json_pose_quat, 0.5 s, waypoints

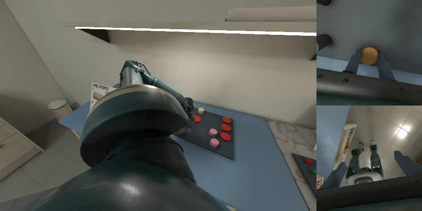R 327 -131 403, 0 0 -100, 0 -100 0, 110. L 301 459 35, 3 6 -100, 71 -70 -2, 37. Base. Head 75 39. Camera 51 83 571, 20 76 -62, 97 -25 0
{"right": {"position": [0.327, -0.131, 0.403], "rotation": [0.001, -1.000, 0.000, 0.000], "gripper": 0.110}, "left": {"position": [0.301, 0.459, 0.035], "rotation": [0.020, -0.922, -0.386, -0.023], "gripper": 0.037}, "base": [0.000, 0.000, 0.000], "head": [1.316, 0.674]}

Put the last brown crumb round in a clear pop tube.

{"left": {"position": [0.292, 0.478, 0.070], "rotation": [0.020, -0.922, -0.387, -0.024], "gripper": 0.033}, "head": [1.314, 0.674]}
